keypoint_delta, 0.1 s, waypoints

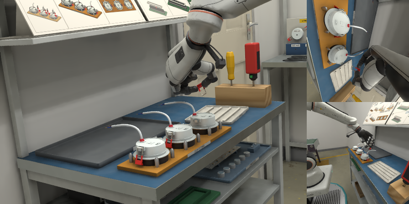R 120 240 1226, 43 59 68, -90 37 24, 4, tips 24 47 155, 26 82 157, 9 64 89, -15 61 79, -31 59 72. Base. Camera 372, -2 22 98, 100 9 0

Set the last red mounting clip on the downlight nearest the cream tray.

R491513472505481511514475513t501506497i501493497m500500500r500500500l501500500 B500501500
